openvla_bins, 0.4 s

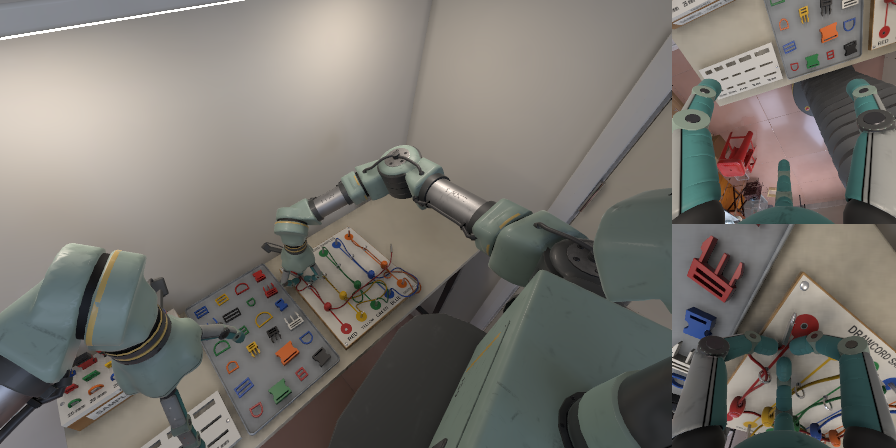R -102 161 895, 1 69 73, 71 -51 48, 16, tips 0 -16 132, 14 8 133, -14 8 133. L -205 223 433, 1 69 73, 62 -57 54, 142, tips 0 82 147, 71 -41 147, -71 -41 147. Base. Camera 1537, -1 -69 -73

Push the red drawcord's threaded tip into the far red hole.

127 129 130 128 128 128 29 128 128 128 128 128 128 128 128 128 128 128 128 128 128 128 255 128 128 128 128 128 128 128 128 128 128 128 128
